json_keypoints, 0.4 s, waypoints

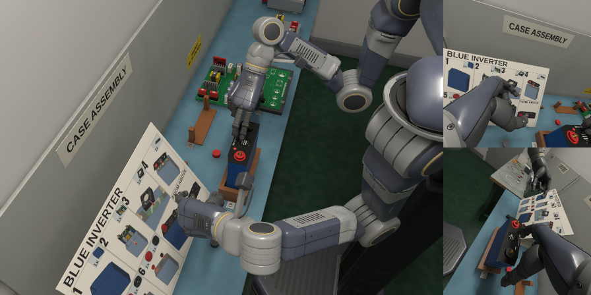R 366 -50 205, 0 0 -100, 16 99 0, 96, tips 16 -11 123, 24 106 124, 6 105 125, -10 40 66, -22 39 59. L 406 234 251, 20 -74 -65, -96 -27 0, 32, tips 15 -14 124, 15 -79 126, 6 -44 74, -10 -40 66, -22 -39 60. Base. Camera 253 622 950, 16 -59 -79, -96 -29 2
{"right": {"points": [365.9, -49.8, 325.1, 356.9, -107.1, 205.1, 375.9, 7.4, 205.1], "thumb": [15.8, -11.3, 123.2], "index": [23.9, 105.5, 124.1], "middle": [6.3, 104.7, 125.1], "ring": [-10.0, 40.4, 65.7], "little": [-21.6, 39.5, 59.3]}, "left": {"points": [381.8, 322.4, 328.4, 380.6, 227.1, 251.1, 430.9, 240.9, 250.8], "thumb": [15.1, -14.1, 124.4], "index": [15.0, -78.9, 125.7], "middle": [6.4, -43.6, 74.1], "ring": [-10.0, -40.0, 66.1], "little": [-21.5, -38.9, 59.6]}, "base": [0.0, 0.0, 0.000]}

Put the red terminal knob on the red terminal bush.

{"right": {"points": [377.1, -50.7, 340.7, 368.5, -100.5, 220.7, 385.5, -1.0, 220.6], "thumb": [14.5, 2.8, 124.9], "index": [24.0, 91.8, 126.0], "middle": [6.3, 96.4, 125.4], "ring": [-10.0, 40.7, 65.4], "little": [-21.2, 39.6, 58.9]}, "left": {"points": [382.4, 322.4, 328.6, 380.9, 227.1, 251.2, 430.7, 240.5, 250.9], "thumb": [15.3, -13.9, 124.4], "middle": [6.2, -42.8, 73.4], "ring": [-10.3, -40.3, 66.1], "little": [-21.5, -39.1, 59.3]}, "base": [-0.7, 0.0, 0.000]}
